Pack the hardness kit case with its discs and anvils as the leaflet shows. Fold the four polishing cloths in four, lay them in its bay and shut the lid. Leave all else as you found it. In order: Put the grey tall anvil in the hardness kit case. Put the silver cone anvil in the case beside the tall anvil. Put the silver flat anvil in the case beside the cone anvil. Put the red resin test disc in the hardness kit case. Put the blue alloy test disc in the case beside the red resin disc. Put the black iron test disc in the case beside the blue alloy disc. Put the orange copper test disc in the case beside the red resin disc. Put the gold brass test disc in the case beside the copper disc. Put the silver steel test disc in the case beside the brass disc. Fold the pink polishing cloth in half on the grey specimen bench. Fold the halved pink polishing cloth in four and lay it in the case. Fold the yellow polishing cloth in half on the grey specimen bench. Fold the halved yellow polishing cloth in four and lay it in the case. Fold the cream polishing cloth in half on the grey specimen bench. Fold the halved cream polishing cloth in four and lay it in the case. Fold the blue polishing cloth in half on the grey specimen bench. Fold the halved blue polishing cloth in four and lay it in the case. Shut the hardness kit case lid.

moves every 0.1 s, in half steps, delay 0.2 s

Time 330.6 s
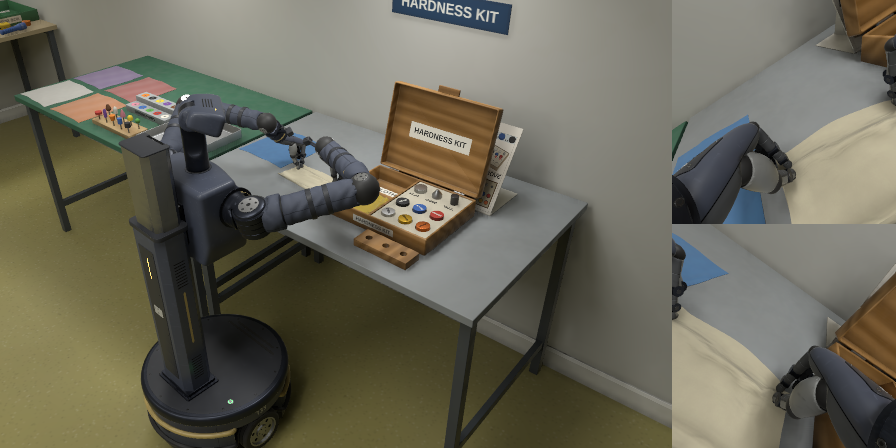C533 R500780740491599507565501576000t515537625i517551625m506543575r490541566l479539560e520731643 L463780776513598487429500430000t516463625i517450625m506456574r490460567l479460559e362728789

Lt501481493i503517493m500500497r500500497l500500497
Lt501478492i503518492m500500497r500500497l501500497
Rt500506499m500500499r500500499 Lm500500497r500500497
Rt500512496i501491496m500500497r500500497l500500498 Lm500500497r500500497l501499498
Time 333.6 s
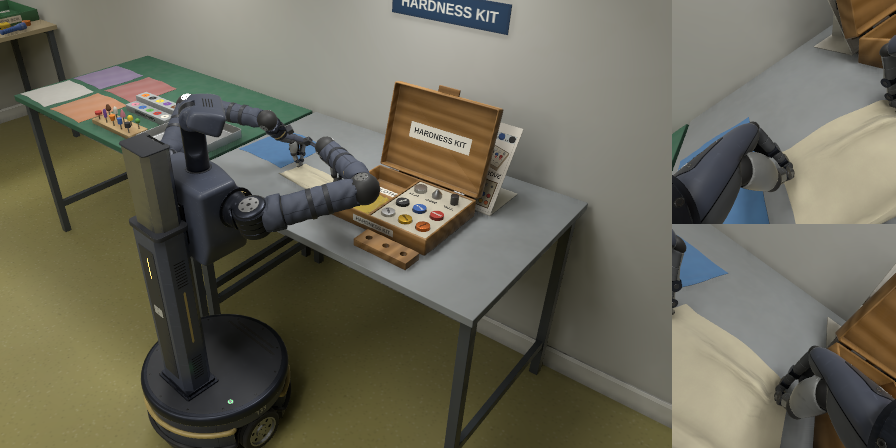C533 R500780741492599507565501576000t514540623i517549625m506545563r490543556l478542551e520731643 L464778776512598487428499431000t514461625i517453624m506455563r490457556l478458551e362726789

L502500501501502502500t500508500i499490501m500500506r500501504l500501504
L504500501503504505500t500514500i498482501m500500506r500501505l500501504
L504500501503504505500t500514500i499485500l500501504
L504500501503504505500i499491499l500500502
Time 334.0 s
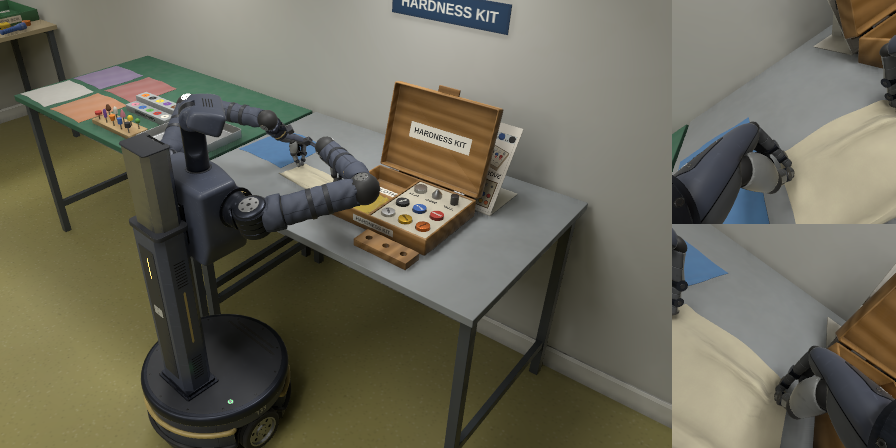C533 R500780741492599507565501576000t514540623i517549625m506545563r490543556l478542551e520731643 L464778776511599487427499432000t515462625i516445626m506456570r490459561l479460556e363726789

L506500502503504505500r500500501
L506500502503504505500
L504502501503504503500
L504504501
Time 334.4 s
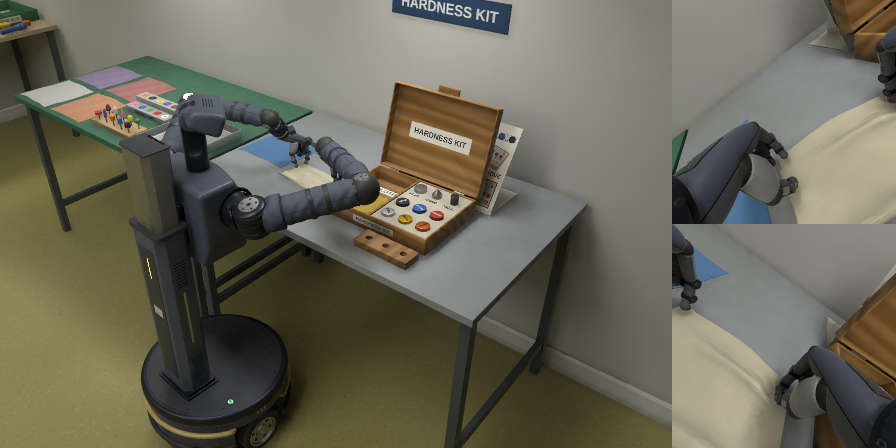C533 R500780741492599507565501576000t514540623i517549625m506545563r490543556l478542551e520731643 L465778776506599489425497434017t515476624i515431626m506456574r490460565l478461559e365725789

L502506501
hold
L500504500499500502500
hold
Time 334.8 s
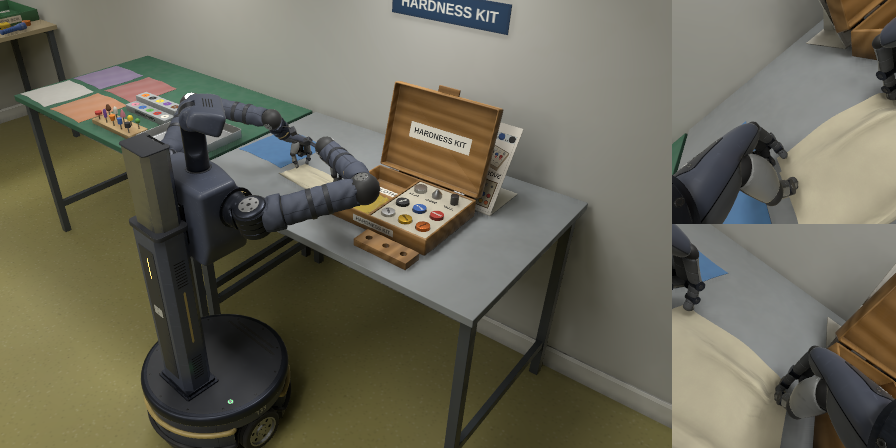C533 R500780741492599507565501576000t514540623i517549625m506545563r490543556l478542551e520731643 L465779776505599490424498435018t515476624i515430626m506456574r490460566l478461559e366726789

hold
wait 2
L500502500
L500504500
L502506501
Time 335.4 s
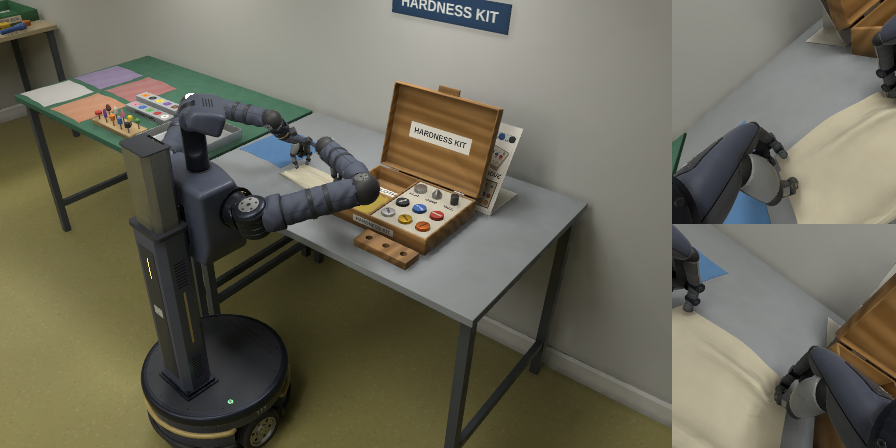C533 R500780741492599507565501576000t514540623i517549625m506545563r490543556l478542551e520731643 L465779776504599490424497435018t515476624i515430626m506456574r490460566l478461559e366726789

L502508501
L500508500
hold
L500504500t501500500
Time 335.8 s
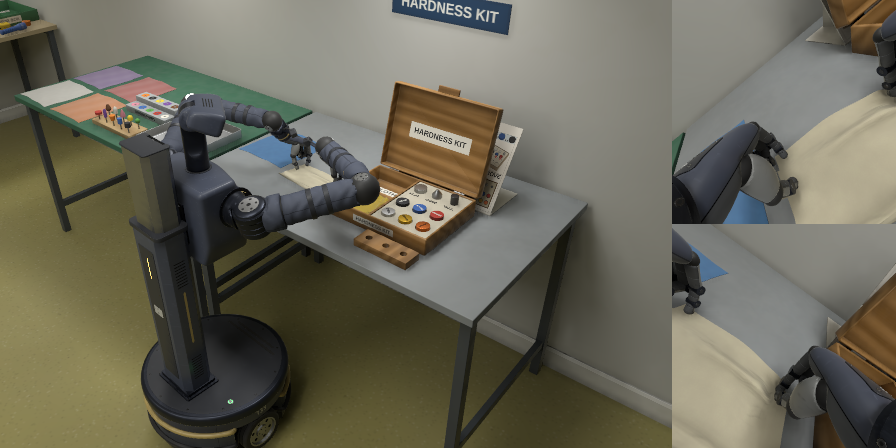C533 R500780741492599507565501576000t514540623i517549625m506545563r490543556l478542551e520731643 L465780776504599490424497435018t515476624i515431625m506456574r490460566l478461559e366726789

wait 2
L500500500t500499500
L500496500e499490498
L501494502i500501500
L503492503
hold
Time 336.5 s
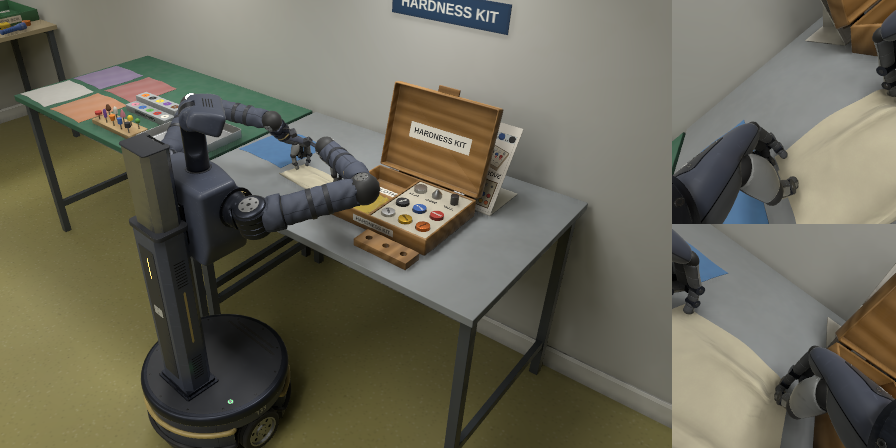C533 R500780741492599507565501576000t514540623i517549625m506545563r490543556l478542551e520731643 L465780776504599490424497435017t515476624i515430625m506456574r490460566l478461559e366725789

Lt500501500
hold
hold
L504500501t500497499i500503499
L505500504t501491498i501508498m500500498r500500499l501500499
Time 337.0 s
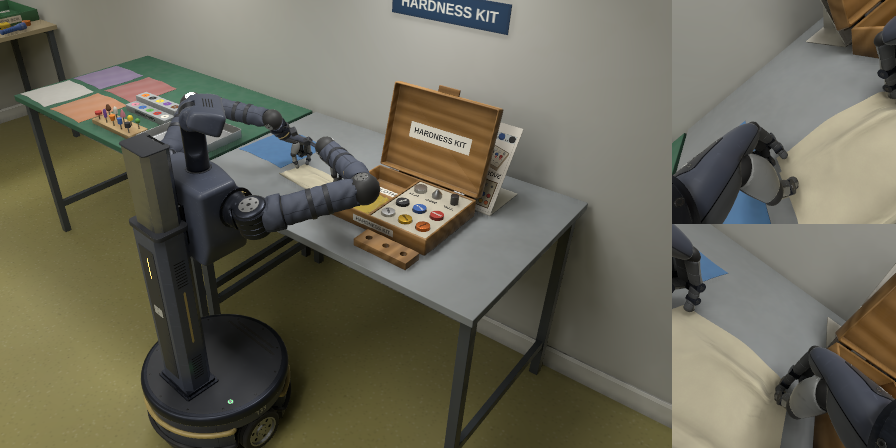C533 R500780741492599507565501576000t514540623i517549625m506545563r490543556l478542551e520731643 L465779777504599490424497435017t515476624i515431625m506456574r490460566l478461559e366725788

Lt500498500i500502500m499500500r500500501l501500500
Lt500494499i500505499m500500499r500500499l500500499
L502504501t499502501i499498501m500500501r500500501l500500501
L502506501t500497500i500503500r500499500l500501500
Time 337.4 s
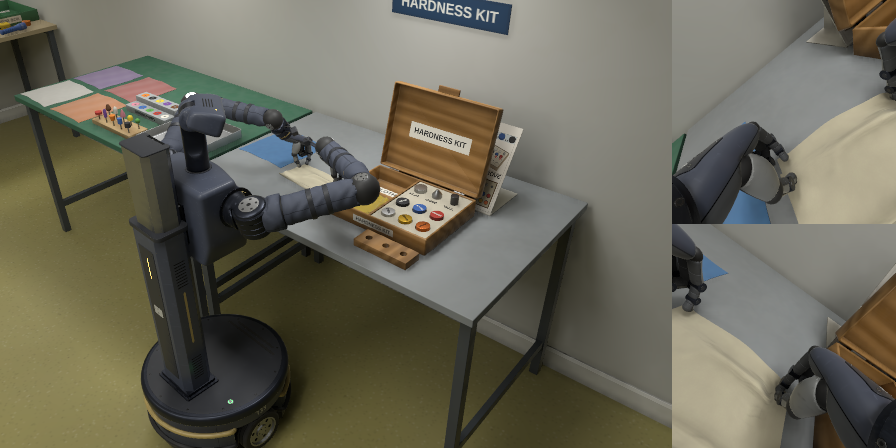C533 R500780741492599507565501576000t514540623i517549625m506545563r490543556l478542551e520731643 L466779777504599490424497435010t516471624i516435625m506456573r490460566l479461559e367725788

Lt500503501i500497501r500500501l500500501
Lm500500501
hold
hold
L500504500
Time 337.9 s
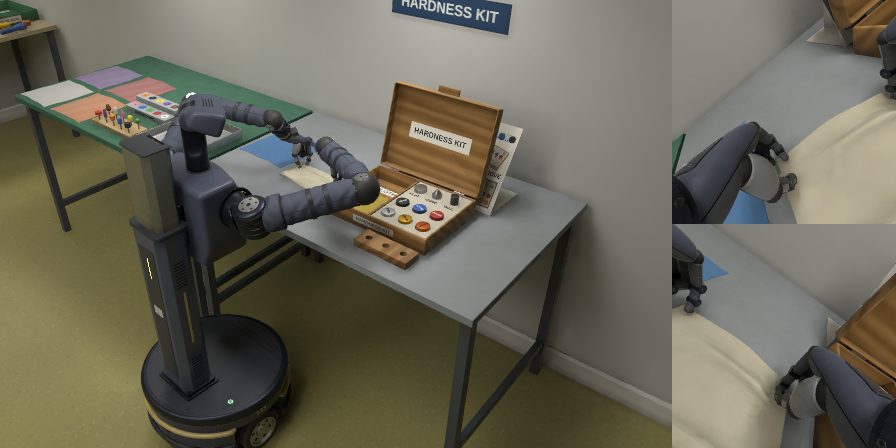C533 R500780741492599507565501576000t514540623i517549625m506545563r490543556l478542551e520731643 L466780777504599490424497435012t515472624i516434625m506457574r490460566l479461560e367725788

L500506500
L500506500
L500506500
Li499500500
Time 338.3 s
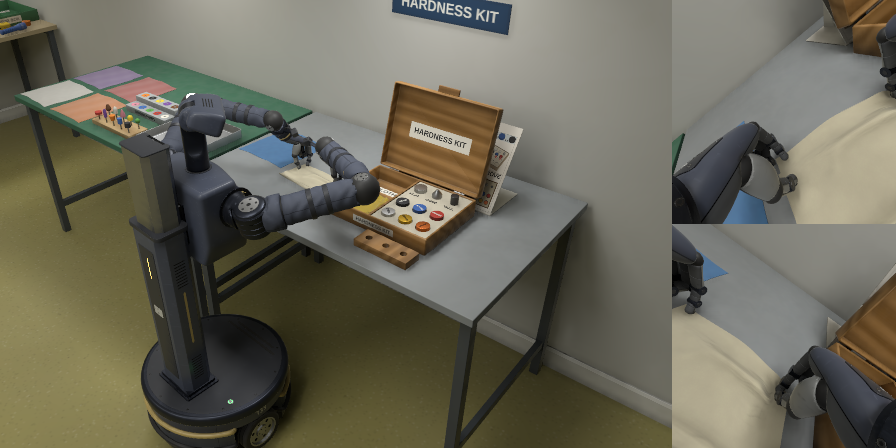C533 R500780741492599507565501576000t514540623i517549625m506545563r490543556l478542551e520731643 L466780777504599490424497435012t515472624i516434625m506457574r490460566l479461560e367726788

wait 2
Lt500495500i500504500
hold
Lt500495500i501505500
Lt500495500i501505500
Lt500495500i501505500
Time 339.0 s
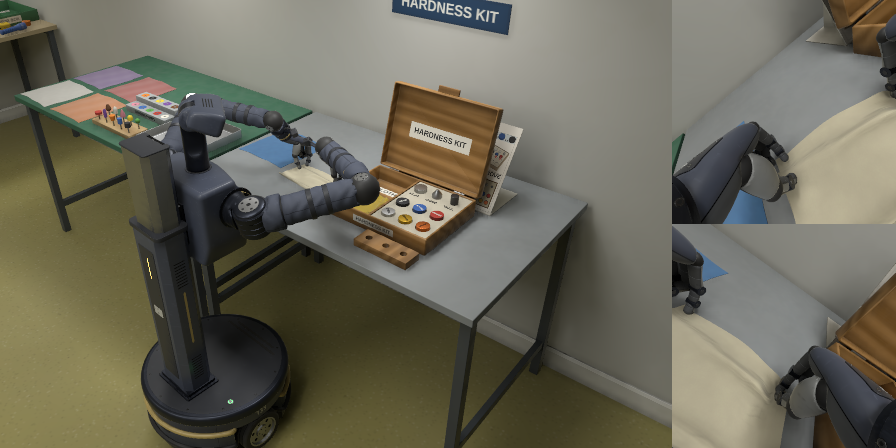C533 R500780741492599507565501576000t514540623i517549625m506545563r490543556l478542551e520731643 L466780777505599490424497435008t515470624i515437625m506457574r490460566l479461560e367726789

Lt499495500i500505500
Lt499494500i500506500
Lt500494500i501506500
Lt500493499i501507499
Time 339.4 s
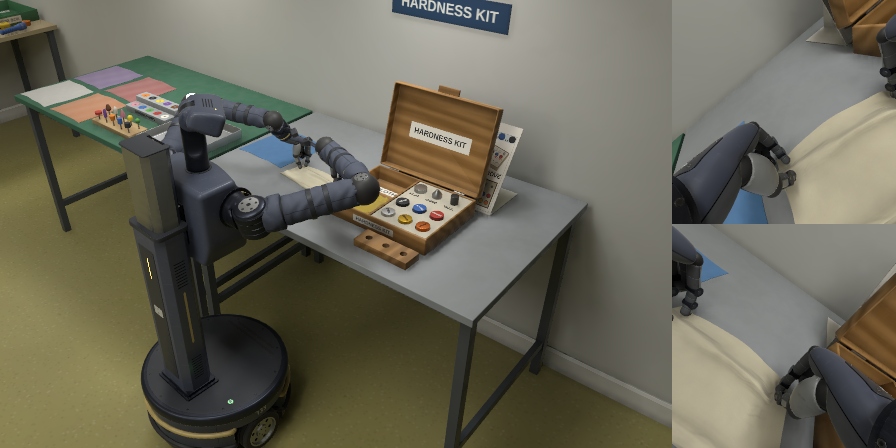C533 R500780741492599507565500576000t514540623i517549625m506545563r490543556l478542551e520731643 L466780777505599490424497435001t515466625i516442626m506457574r490460566l479461560e367726789

Lt500498499i501508498
hold
Li501504499
hold
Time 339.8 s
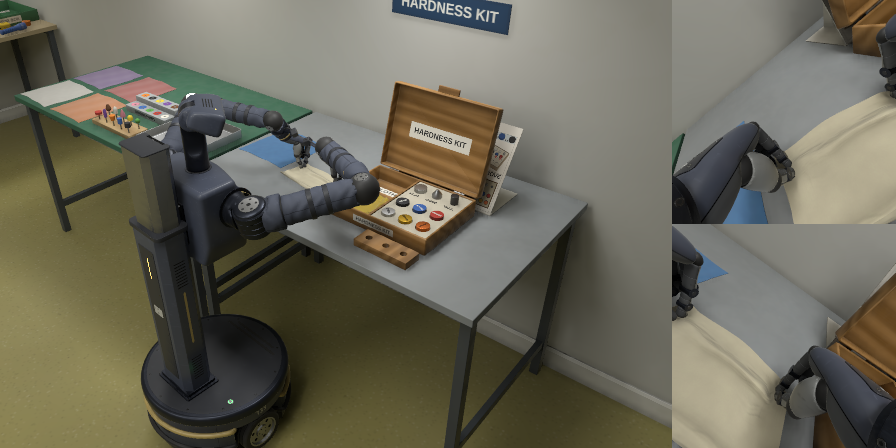C533 R500780741492599507565500576000t514540623i517549625m506545563r490543556l478542551e520731643 L466780777505599490424497435000t515461625i517448625m506457574r490460566l479461560e367726789

hold
Lt500496499
Lt501490497i501508497m500500498r500499498l500500498
Lt501484494i502514494m500500497r500500497l501500497
Lt502483493i503515493m500500497r500500497
Li502515493m500500497r500500497l501499497
Lt502484494m500500497r500500497
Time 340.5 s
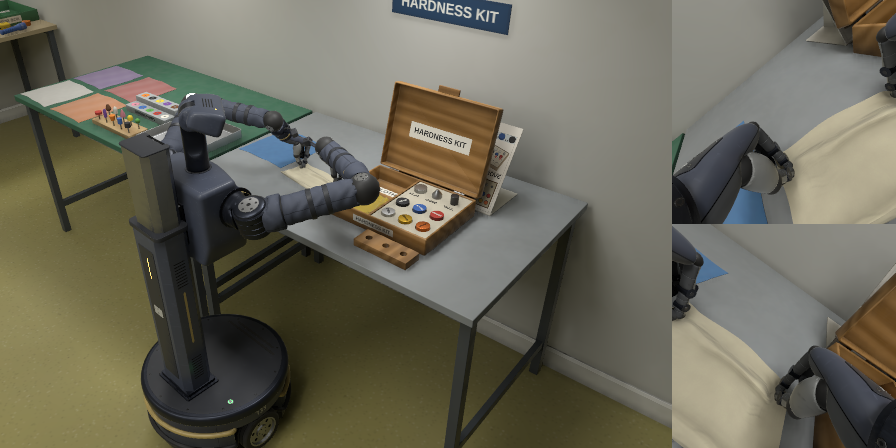C533 R500780741492599507565501576000t514540623i517549625m506545563r490543556l478542551e520731643 L466781777504599490424497435000t515461624i518451625m506456573r490460564l479461558e367726789

Lm500500497r500500497l500500498
Lm500500497r500500497l500500498
Lm500500497l500500498
L500502500m500500497r500499497l500499498
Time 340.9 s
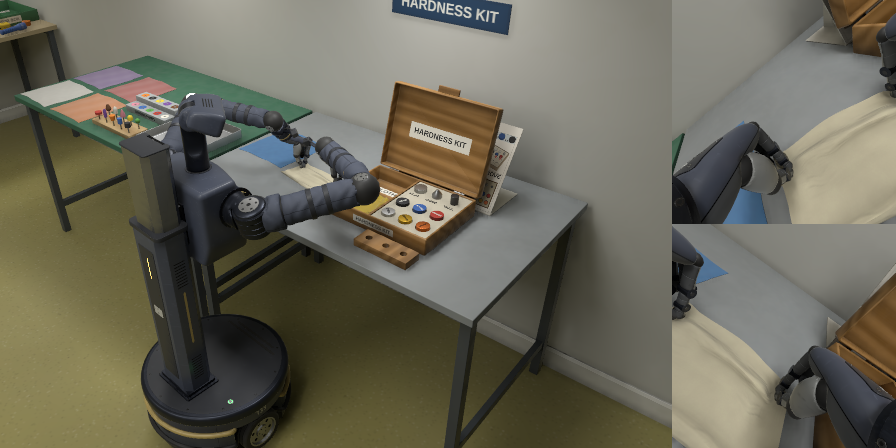C533 R500780741492599507565501576000t514540623i517549625m506545563r490543556l478542551e520731643 L466781777505599490424497435000t514460624i517451625m506456569r491460561l479460555e367726789

R500502500 L500500500m500500497l500499498
R500498500 L500498500
R500494500 L499494502m500499498r499499499l500499499
R500490500 L500488500l500499499
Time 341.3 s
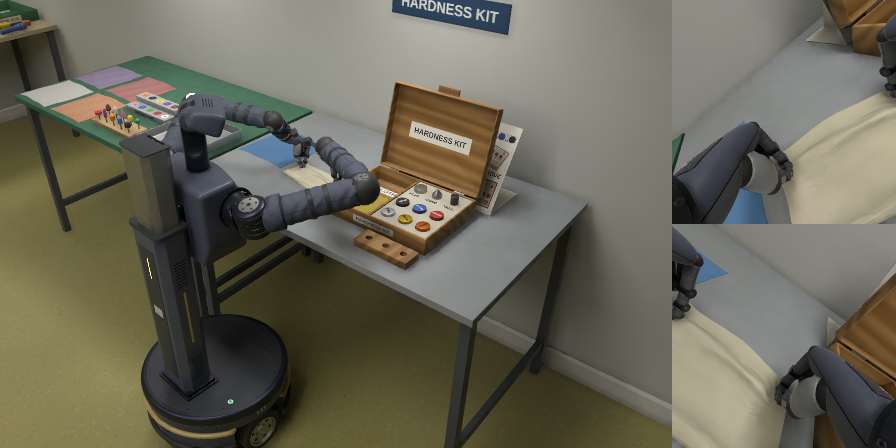C533 R500780741492599506565501576000t514540623i517549625m506545563r490543556l478542551e520731643 L466780777504599490424497435000t514460624i517451625m506456565r491459558l479459552e367726788

R500486500 L500486500m500499499r499499499
R500486500 L500486500r500499499
R500488500 L500488500r500499499
R500490500 L500490500
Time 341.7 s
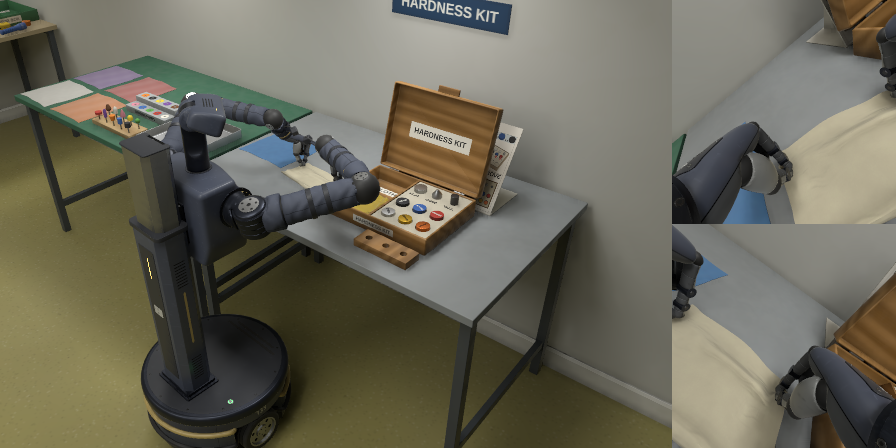C533 R500779741492599506565501576000t514540623i517549625m506545563r490543556l478542551e519730643 L466779777504599490424497435000t513460624i517451625m506455563r490458556l478458551e367725788

R500492500 L500492500r500499500
hold
Lt503487496i502512495m500499499r500499499l500500499
Lt502497499i501502499m500499498r500499498l500499498
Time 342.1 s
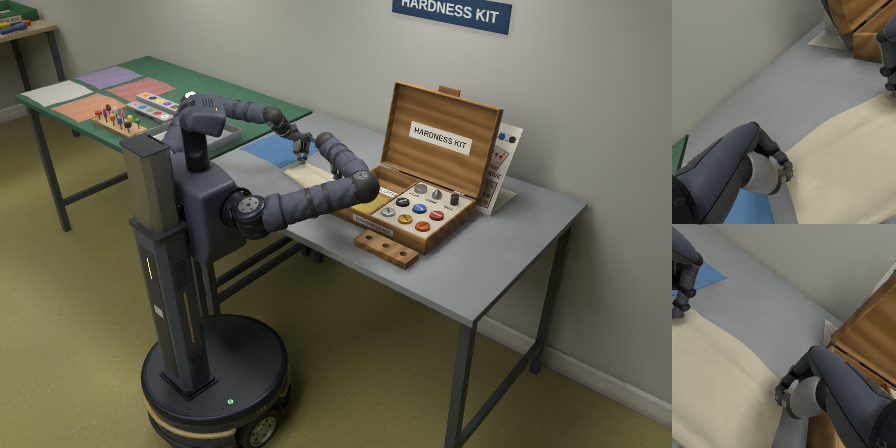C533 R500776741491599506565501576000t513540623i517549625m506545563r490543556l478542551e519729643 L466776777504599490424497435000t513460624i517451625m506455563r490457556l478458551e367724788

Rt503512496i502489495m500501499r500500499l500501499 Lt502498499i501501500m500500501r500500501l500500501
Rt502502499i501498499m500501498r500501498 Lm500501503r500501503l501501503
R500494500501498498500t502500500i500501500m500500499r500500499 L499494498501502498500t501500499i500500499m500501504r500502502l501502502
R498486501501494498500t501492500i499510501m500498504r500500503l500499501 L497486495502506499500t501507500i499491501m500501505r500502503l501501502
R497474503501488498500t501484500i498519501m500497508r500497509l501498506 L491474489504512499500t501515500i498480501m500502508r500503505l501502504
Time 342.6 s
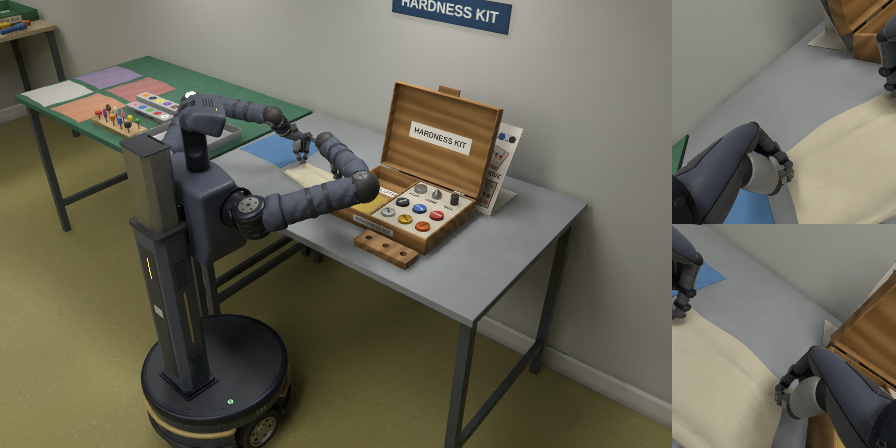C533 R500776741492599506565501576000t514539623i518550625m506546562r490544555l478543550e519729643 L466776777504599490424497435000t514461624i518450625m506455564r490457557l478458552e367724788

R496464505499484498500t500482501i498521501m500499507r500498507l501497506 L485464481506518500500t501516501i498477502m500501508r500501507l500501505
R495466505498478499500t500488501m500500504 L483466479506524500500i499484499
R494478507499474502500m500500502r500500502 L487478482508528502500t500505500r500499503l500500503e482490499
R498488506499472502500t500499500m500500505r500500502l500500502 L488488482508530502500i499497499r500500502e484494499
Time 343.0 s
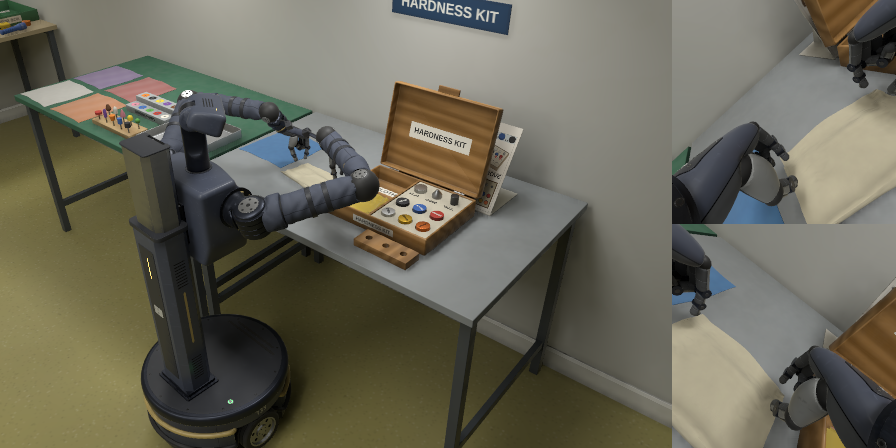C533 R500770741493600505557500582018t515523624i516570626m506543569r490541562l479540555e519727643 L464770774504600493417500444017t515476624i516431627m506457573r490460563l479460557e364723788

R499494504499470502500r500500502 L490492483506530502500i499499499e485502502
R499494504501470502500m500500502r500500502 L490494485506530502500l500500501e485504502
R499494504501470502500i499499499m500501501l500500502 L488496484506530500500
R497496503501470502500r500499501 L487496482506530500500
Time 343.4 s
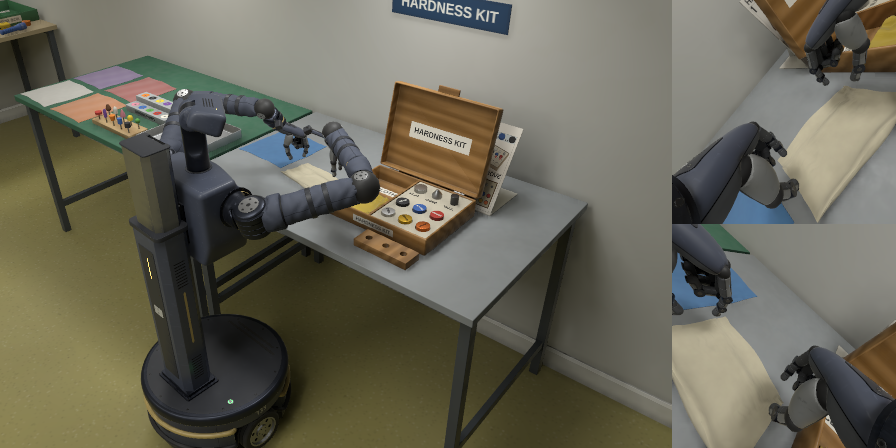C533 R499767742491600503538501593023t515521624i516574626m506543574r490541564l478539558e519728642 L461767771502600498407501464022t515479624i515427626m506457574r490460566l479461559e361722788

R496496505501470502500t500501500r500499501e502506501 L487494482506530502500
R496496505501470502500i500499500l501500501 L487496482508530502500
R496496505501470502500 L489496480508530502500
R496498505499470502500 L491498481506530502500
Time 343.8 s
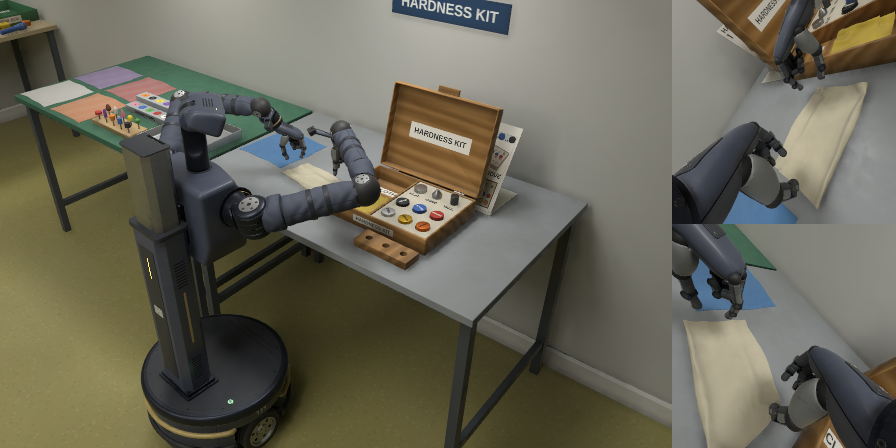C533 R499766744488599501516501599022t515521624i515573625m506544574r490540566l478539559e520730641 L459766767501600503401502486022t515479624i515427625m506457574r490460566l478461559e357723788

R496498507499470502500 L493498481506530502500
R491498508501470502500 L495498482506530502500t500499500
R490500507501470502500 L497498480506530500500
R489500509499470502500 L500500477506530500500
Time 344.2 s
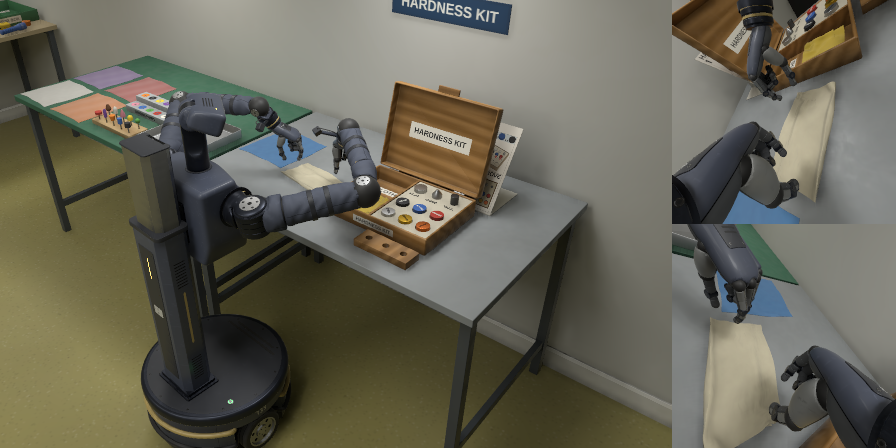C533 R497766745487599499493501600021t515522624i515572625m506544574r490540566l479539560e520733644 L457766763501600508400501509022t515479624i515427625m506457574r490460566l478461559e356724789

R486502513499470504500 L505502476504530499500
R483502516499470504500 L509504476503530497500e513502499
R480504517499470504500e491506537 L513504475503530497500e516504501
R479504517499470504500 L516504473505530497500
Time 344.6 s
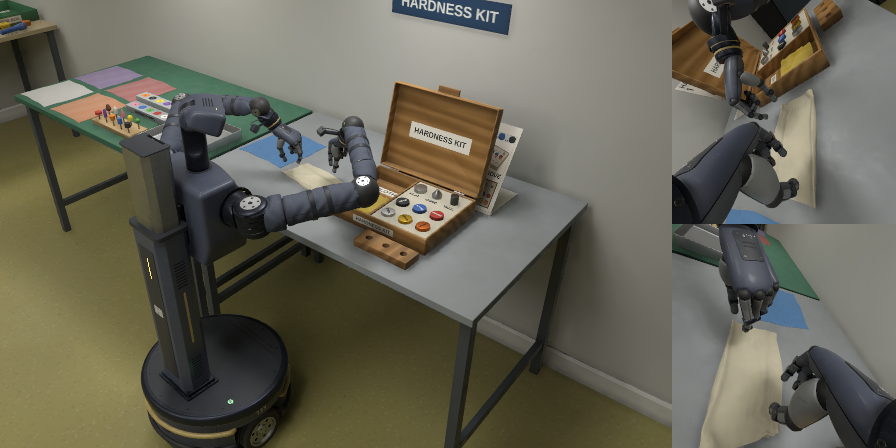C533 R494766747485599495468500595021t515522624i515572625m506544574r490540566l479539560e519737651 L458766758505599512406501534021t515478624i515427625m506457574r490460566l478461559e359725789

R477506516499470504500 L518506474505530497500
R476508518499470504500 L519508476505530497500
R478508519498470501500 L519508476503530497500
R479508517498470501500 L517510478503530497500
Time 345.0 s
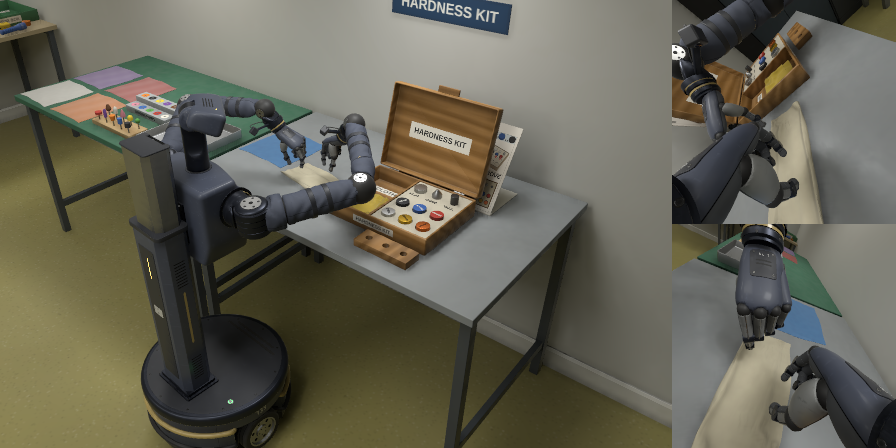C533 R489767751484598490447500585021t515522624i515572625m506544574r490540566l479539560e517739660 L462767752510599514416501555021t515478624i515427625m506457574r490460566l478461559e365728789

R479512515499470504500 L516510480503528497500
R481518515499478504500 L519518478503522497500
R481530515 L521530477e526506497
R482534513 L518534482
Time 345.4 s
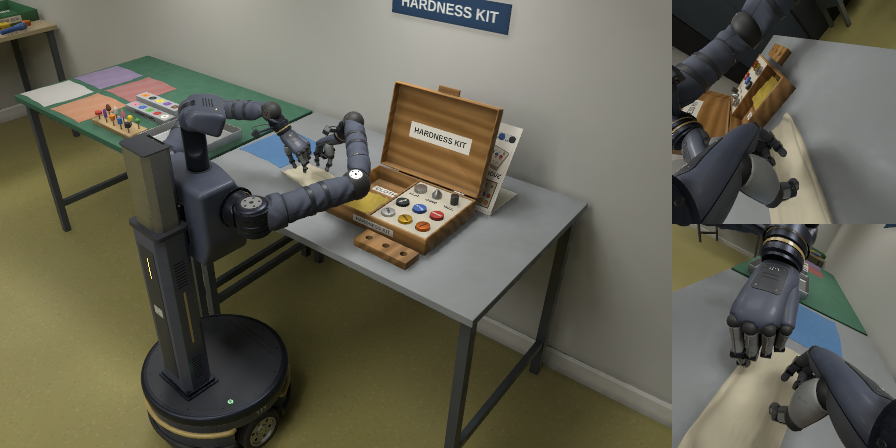C533 R485769754484598486431499573021t515522624i515572625m506544574r490540566l479539560e514741668 L465769748515598514428501570021t515478624i515427625m506457574r490460566l478461559e369730789

R489528509 L512528487
R495518505 L506518493
R498508501 L503506497
hold
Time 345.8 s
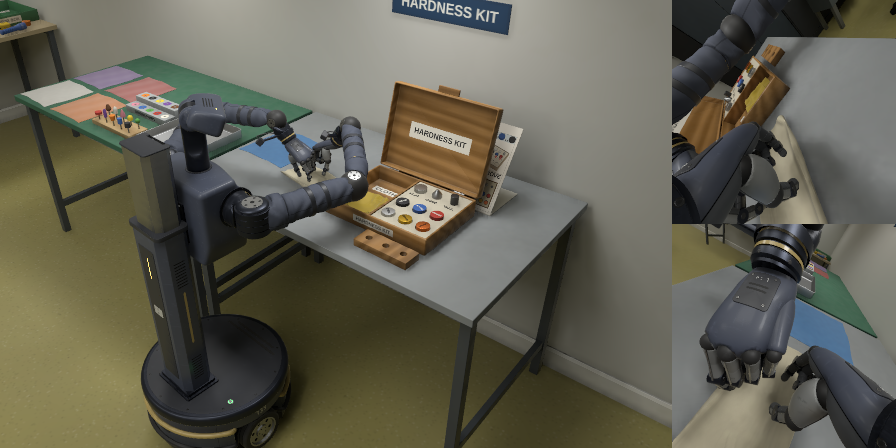C533 R482776757485598485430500572021t515522624i515572625m506544574r490540566l479539560e512744671 L469776745515598514430501571021t515478624i515427625m506457574r490460566l478461559e374732789

hold
L500500500
R500500500
R500502500 L500502500
R498506499 L500506500
R498508499e501500496 L500510500
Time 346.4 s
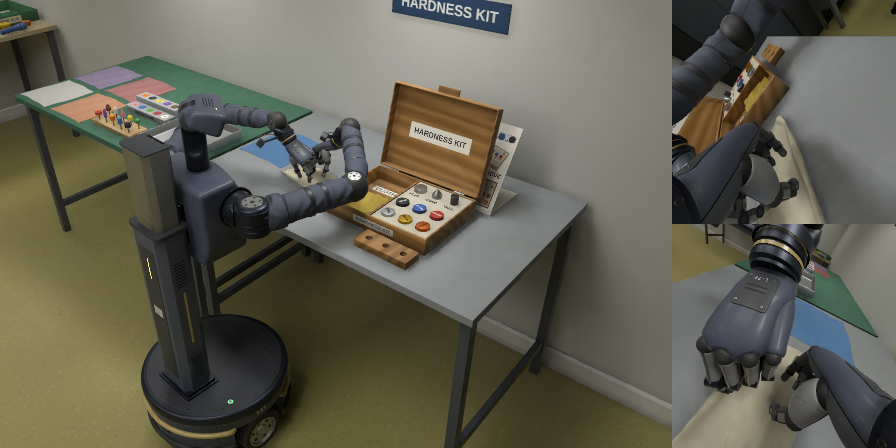C533 R482776757485598485430500572021t515522624i515572625m506544574r490540566l479539560e512745671 L469776744516598514430501571021t515478624i515427625m506457574r490460566l478461559e374733789

R500510500e501500496 L499512502
R499512502e500504500 L499512502
R499512502e500502500 L500512500
R500512500e501504496 L500512500
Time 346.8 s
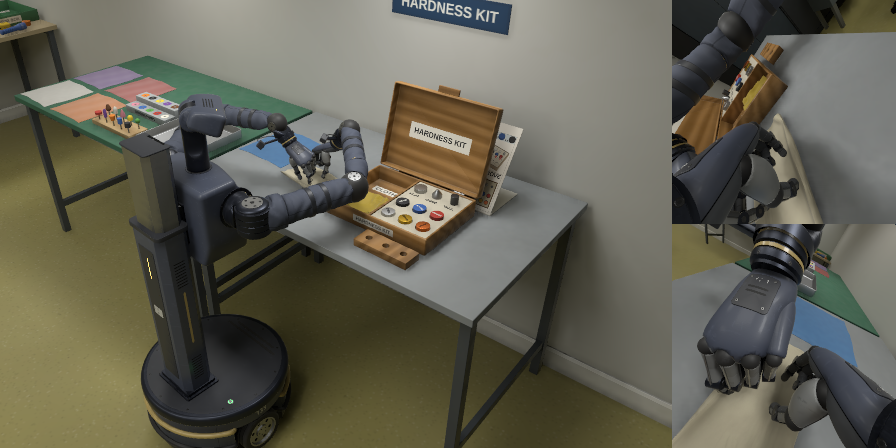C533 R482778757485598485430500572021t515522624i515572625m506544574r490540566l479539560e512745671 L469778745516598514430501571021t515478624i515427625m506457574r490460566l478461559e374734789

R501510498 L498510499
R500508500 L498506499i500501500
L500504500t500498500i500503500
Lt501493499i501508499m500500497r500500497l501500498
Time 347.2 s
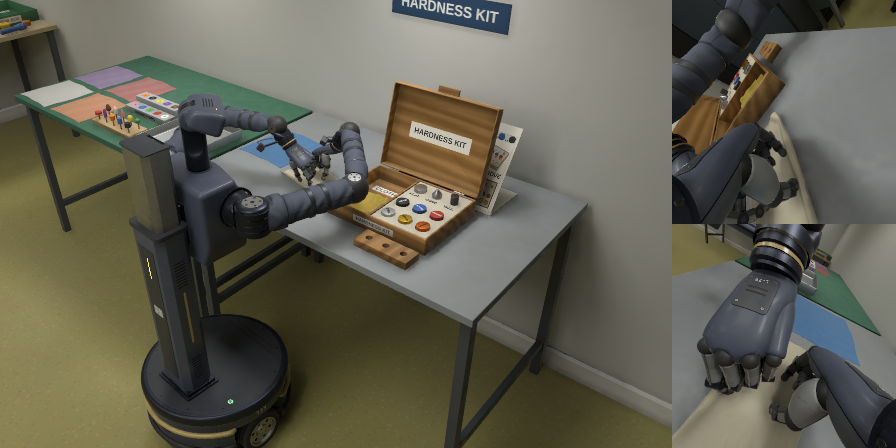C533 R482780757485598486430499572021t515522624i515572625m506544574r490540566l479539560e512746671 L469781745516598514430501571021t515478624i515427625m506457574r490460566l478461559e374735789

hold
Lm500500497r500500497l501500497
Lt500499500i500502500m500500497r500500497
Rt500499500 Lm500500497l500500498
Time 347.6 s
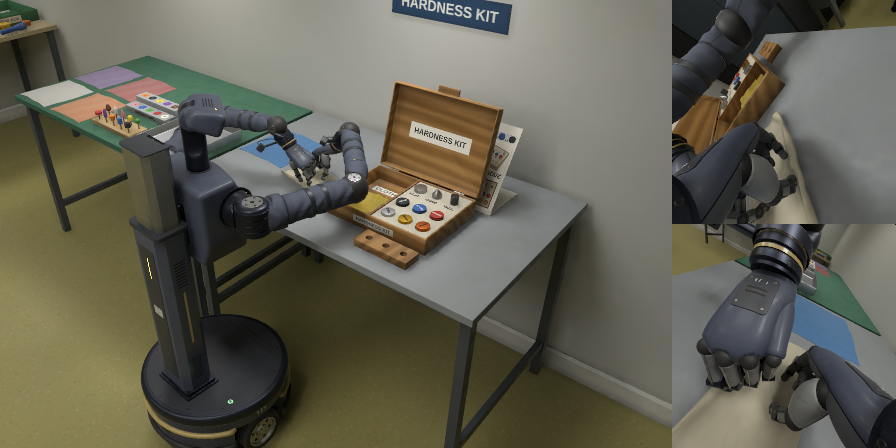C533 R482780757484598486430499572021t515522624i515572625m506544574r490540566l479539560e512746671 L469781744516598514430501571013t515473623i515432625m506457571r490460563l479460558e374735789

Rt499500500i500499500 Lr500499498l500499498
Rt500504500i500495500 Lt501493499i501507499
Lt501486496i502514496m500499499r499499499
Rt500504500i500495500 Lt502482495i503518494m500499498r499499498l500499498
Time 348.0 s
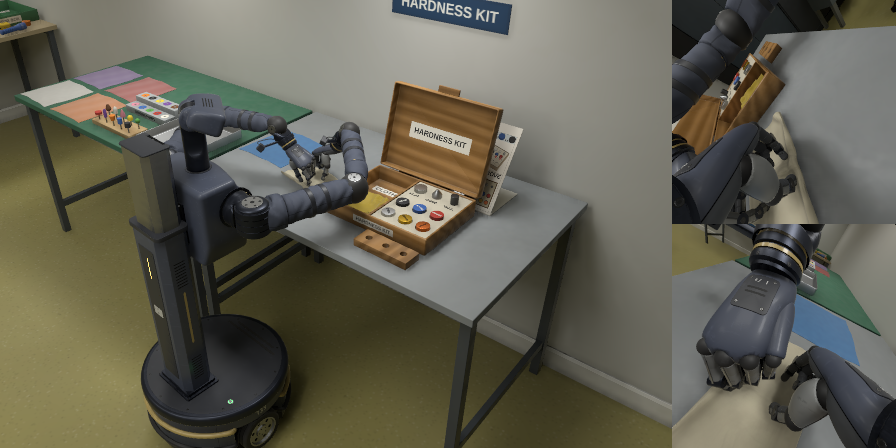C533 R482780757484598486430499572021t515522624i515572625m506544574r490540566l479539560e512746671 L469781744516598514430501571012t515472623i515433625m507457568r490459561l479460555e374735789

Rt499504500i500495500 Lt501485496i502514495m500500497r500499497
Rt499504500i500495500 Lt501490497m500500497l500500498
Rt499504500i500495500 Lt501490497i501510497r500499498l500500498
Rt499504500i500495500 Lt502489496i502511496m500499498
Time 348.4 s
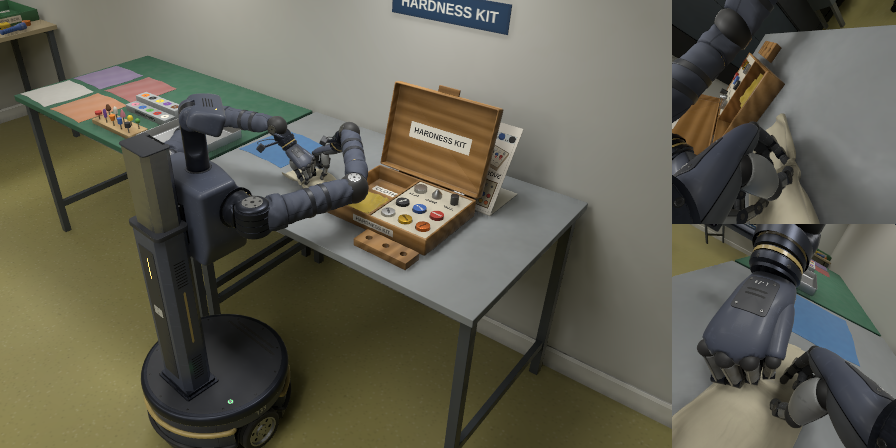C533 R481780757484598486430499572013t516527624i515566626m506544574r490540566l479539560e512746671 L469781745516598514430501571000t515460621i517445622m507456565r490458558l478459553e374735789

Rt499504500i500494500 Li502512496r499499498
Rt499504500i500494500 Lt502487496
Rt500504500i501494500 Li502513496
Rt500504500i501494500 Li502513495
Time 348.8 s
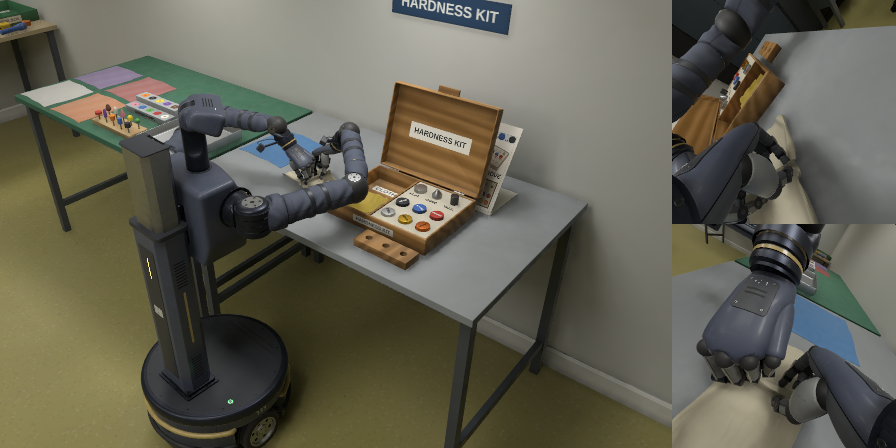C533 R481780757484598486430499572005t515532624i515560626m506544574r490540566l479539560e512746671 L469781744516598514430501571000t515460622i517445623m507455563r490457556l478459551e374735789

Rt500505500i501493500 Lt502486495i502514495
Rt500505500i501493499 Lt503485494i503515494
Rt499506500i501491498
Rt500504498i501494498
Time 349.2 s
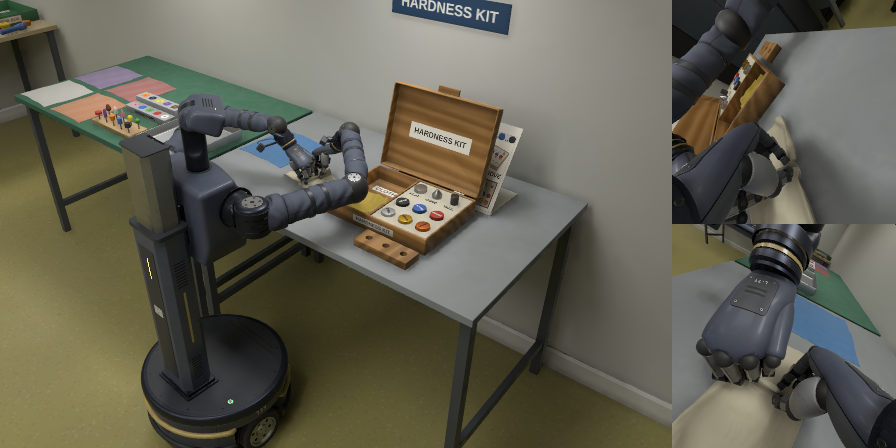C533 R481780757484598486430499572000t516535625i516556627m506544574r490540566l479539560e512746671 L469781744516598514430501571000t515460622i516445623m507455563r489457556l478459551e374735789

Rt500513496i502485495m500500498r500500498l500500499 Lt502484494
Rt501521492i504480491m500500497r500500497l500500497
Rt502525490i505476489m500500497r500500497
Rm500500497r500500497l501500497 Li501516494
